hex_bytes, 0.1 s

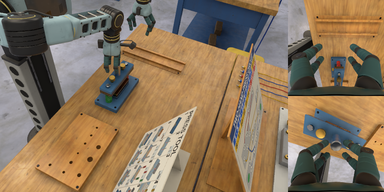R -83 644 732, 0 100 0, -4 0 -100, 33, tips 19 -25 131, 19 25 131, -19 24 131, -19 -24 131. L 29 612 975, 0 100 0, 91 0 -42, 66, tips 19 41 131, 19 -41 131, -19 -41 131, -19 41 131. Camera 803, 5 74 67, 100 -7 0

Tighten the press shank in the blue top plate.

80183B806802804531B27800800800800800800800800800800800800800800800800800800670800800800800800800800800800800800800
